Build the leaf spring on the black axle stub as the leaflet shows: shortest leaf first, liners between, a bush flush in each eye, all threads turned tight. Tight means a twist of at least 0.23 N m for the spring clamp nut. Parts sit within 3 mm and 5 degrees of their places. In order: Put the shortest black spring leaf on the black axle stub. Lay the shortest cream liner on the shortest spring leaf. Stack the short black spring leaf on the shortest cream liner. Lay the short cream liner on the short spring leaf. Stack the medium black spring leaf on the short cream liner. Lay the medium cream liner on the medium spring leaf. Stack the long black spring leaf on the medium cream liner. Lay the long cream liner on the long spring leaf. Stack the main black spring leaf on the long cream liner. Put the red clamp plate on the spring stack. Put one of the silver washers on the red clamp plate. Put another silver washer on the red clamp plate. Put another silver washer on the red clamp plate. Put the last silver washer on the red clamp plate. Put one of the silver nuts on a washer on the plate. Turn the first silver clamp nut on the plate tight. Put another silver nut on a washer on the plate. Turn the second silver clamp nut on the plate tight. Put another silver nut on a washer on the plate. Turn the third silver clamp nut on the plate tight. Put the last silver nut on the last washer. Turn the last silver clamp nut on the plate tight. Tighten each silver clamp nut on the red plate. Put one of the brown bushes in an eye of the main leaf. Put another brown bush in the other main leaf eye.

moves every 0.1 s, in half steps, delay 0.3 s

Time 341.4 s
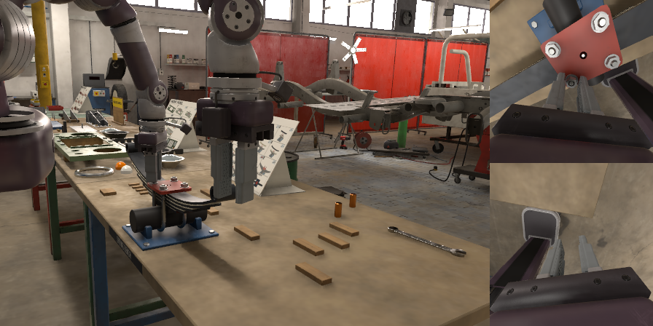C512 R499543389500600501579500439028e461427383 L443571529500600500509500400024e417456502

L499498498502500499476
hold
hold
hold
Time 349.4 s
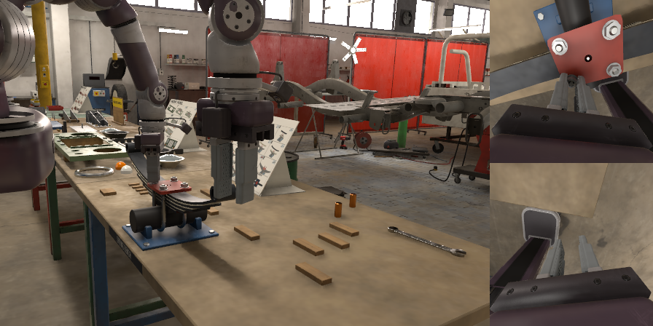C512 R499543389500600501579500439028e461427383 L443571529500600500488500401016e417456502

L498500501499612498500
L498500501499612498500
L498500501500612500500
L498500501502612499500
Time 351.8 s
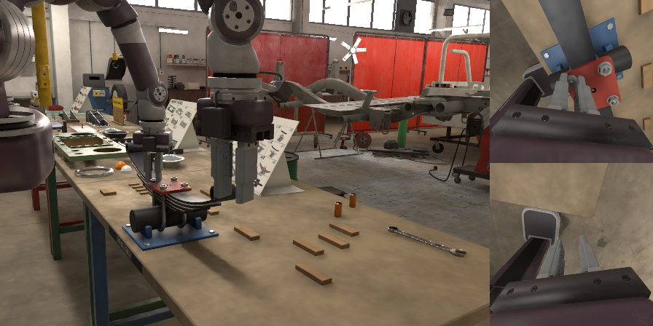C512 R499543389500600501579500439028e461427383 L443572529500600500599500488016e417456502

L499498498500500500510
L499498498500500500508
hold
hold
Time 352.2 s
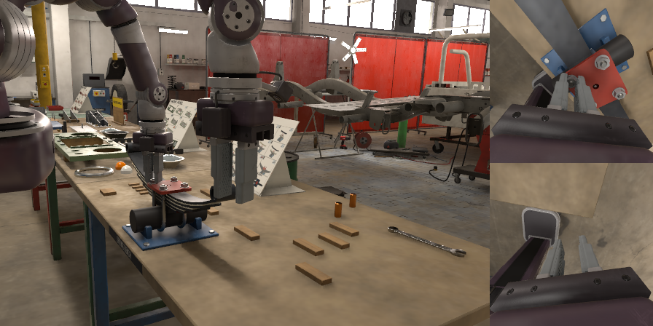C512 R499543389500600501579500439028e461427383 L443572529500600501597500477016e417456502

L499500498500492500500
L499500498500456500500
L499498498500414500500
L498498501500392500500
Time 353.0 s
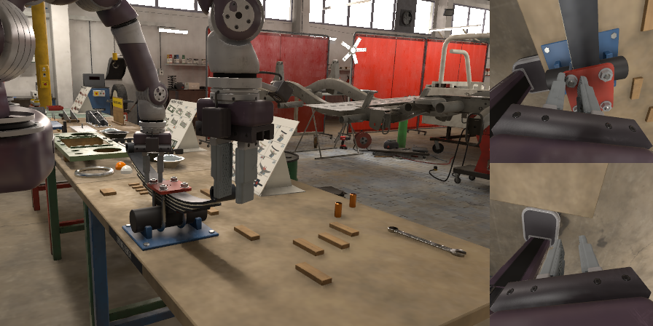C512 R499543389500600501579500439028e461427383 L443572529500600500593500536024e417456502

L499498498500388500500
L499498498500388500500
L497498500500388500500
L497498500500388500500
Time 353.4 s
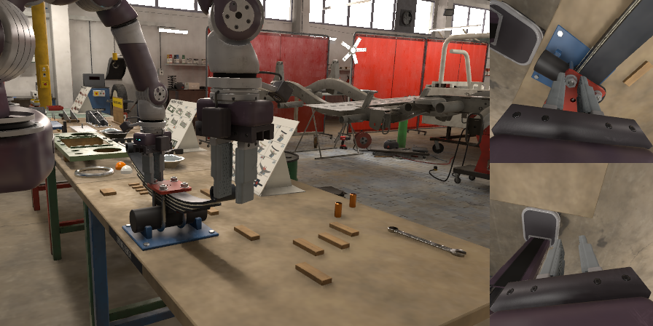C512 R499543389500600501579500439028e461427383 L443572529501600500547500588024e417456502

L499498498500388500500
L499498498500388500500
L499500498500388500500
L499500498500388500500
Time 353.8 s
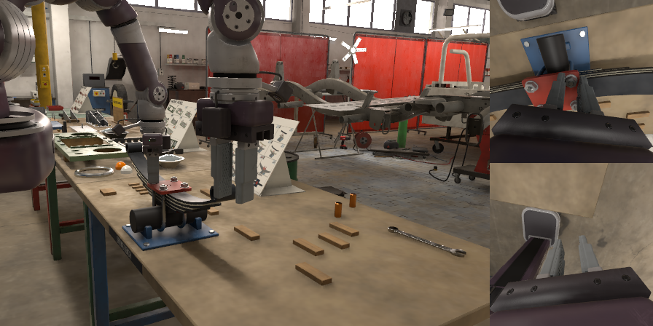C512 R499543389500600501579500439028e461427383 L443572529501600501460500592024e417455502

L499498498500390500500
L499498498500388500500
L499498498500388500500
L497498500500388500500
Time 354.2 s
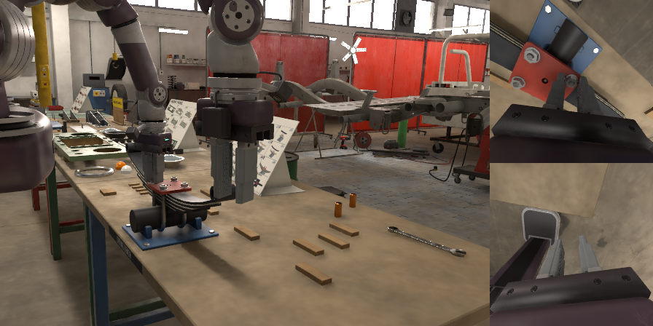C512 R499543389500600501579500439028e461427383 L443572529501600501410500544024e417456502

L497498500500388500500
L499500498500388500500
L499500498500388500500
L499498498502388499500
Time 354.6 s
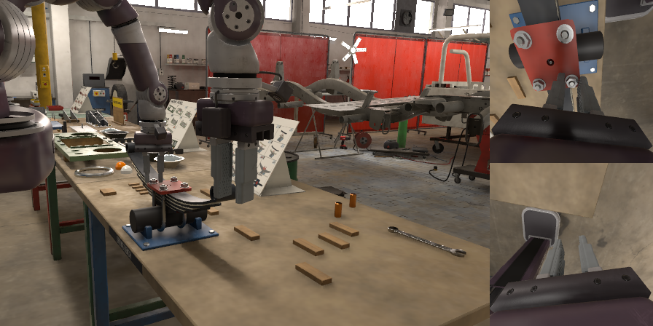C512 R499543389500600501579500439028e461427383 L443572529500600501406500466024e418455502

L499498498502390499500
L499498498500388500500
L497498500500394500500
L497498500500432500500
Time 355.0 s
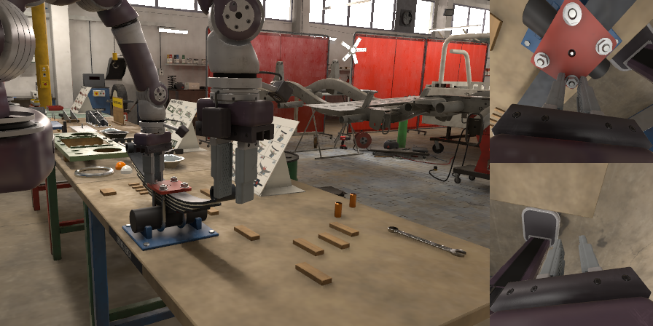C512 R499543389500600501579500439028e461427383 L443572529501600501469501405024e417455502

L499498498500474500500
hold
L499498498500500500476
hold
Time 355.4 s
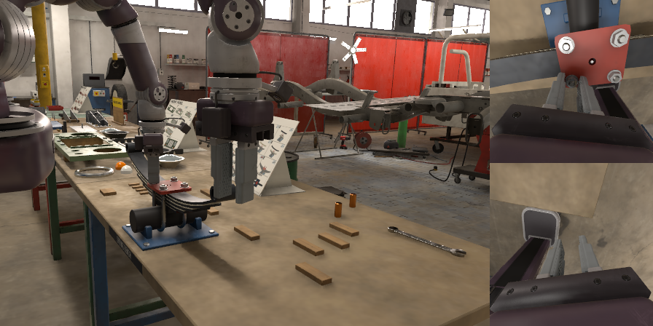C512 R499543389500600501579500439028e461427383 L443572529501600500528500404024e417455502

hold
hold
L497498500500508500500
L497500500500544500500
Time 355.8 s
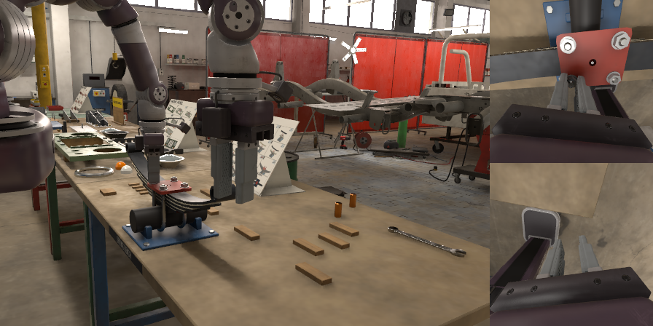C512 R499543389500600501579500439028e461427383 L443572529500600500529500404016e418455502

L497500500502584499500
L497500500502606499500
L497500500500610500500
L497500500500610500500
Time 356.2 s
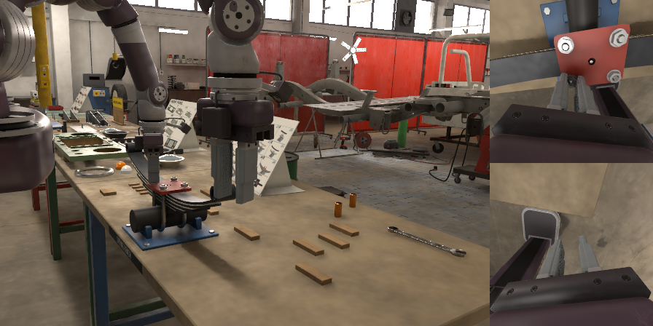C512 R499543389500600501579500439028e461427383 L443572529500600500508500400016e418455502

L497500500500612500500
L497500500500610500500
L498500501500610500500
L498500501500610500500
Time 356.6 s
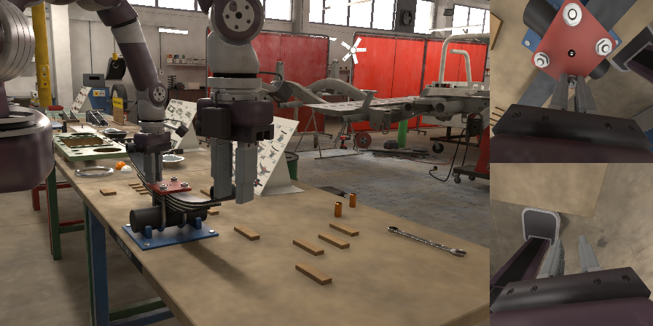C512 R499543389500600501579500439028e461427383 L443572529501600500435501424016e417455502

L498500501500612500500
L498500501500610500500
L498500501500610500500
L498500501500610500500
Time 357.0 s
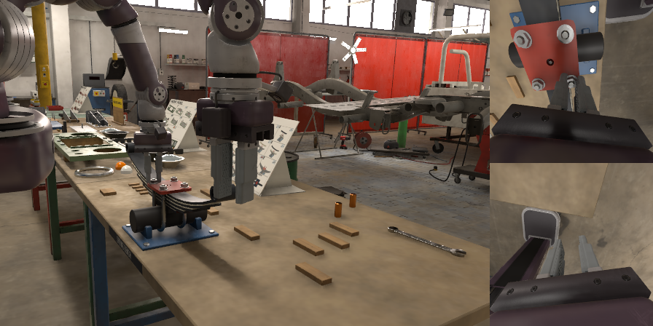C512 R499543389500600501579500439028e461427383 L443572528501600500400501493016e418455502

L500500500500610500500
L500500500500610500500
L500500500500612500500
L500500500499612498500
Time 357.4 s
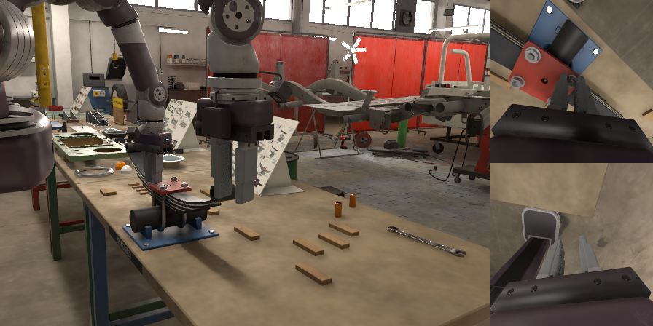C512 R499543389500600501579500439028e461427383 L443572529500600500419500559016e418456502

L500500500499602498500
L500500500502568499500
hold
hold
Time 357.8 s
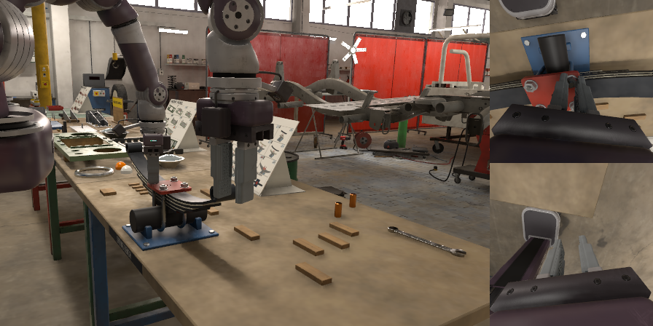C512 R499543389500600501579500439028e461427383 L443572529500600500494500600016e418456503

hold
L500498500500516500500
L500500500499530498500
L500500500499538498500
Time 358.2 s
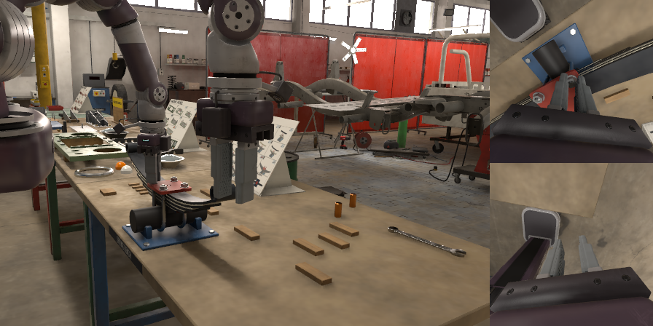C512 R499543389500600501579500439028e461427383 L443572529500600501514499599016e418456502

L500500500502538499500
L500500500502540499500
L500500500500538500500
L500500500500524500500
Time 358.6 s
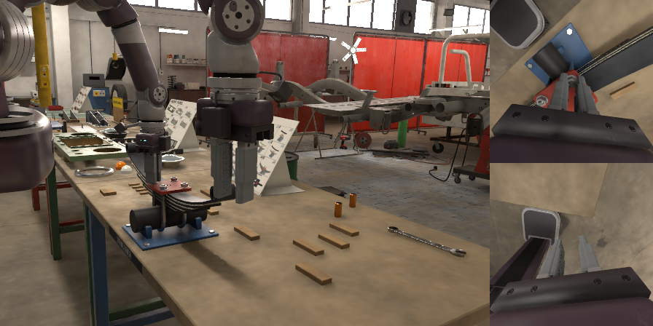C512 R499543389500600501579500439028e461427383 L443572529500600500533500594016e418456502

hold
hold
L500498500499520498500
L500498500499536498500
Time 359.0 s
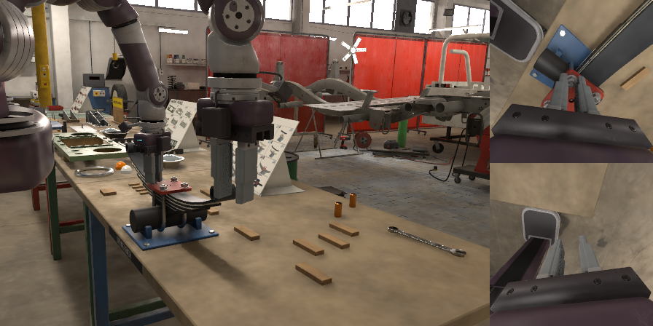C512 R499543389500600501579500439028e461427383 L443572529500600500551500586017e418456502

L497498500502530499500
hold
hold
hold
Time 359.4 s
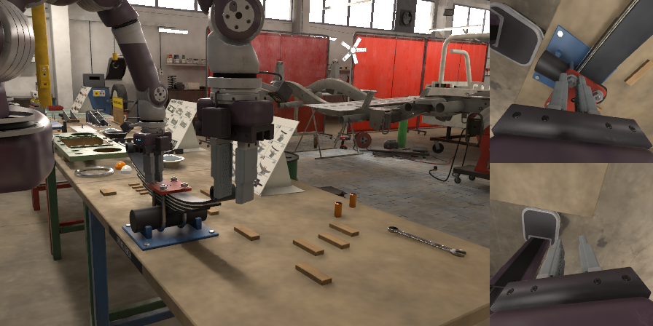C512 R499543389500600501579500439028e461427383 L443572528500600500563500578018e418456502

L498498501500500500510
hold
hold
hold
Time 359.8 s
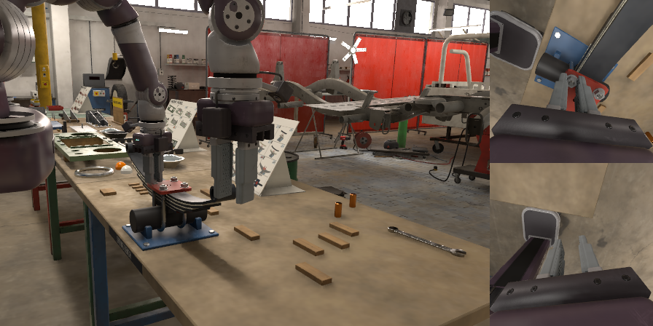C512 R499543389500600501579500439028e461427383 L443572529501600501565499576023e418455502

L502490499500498500500
L507474502500492500500
L516470510500480500503
L526482518500470500500
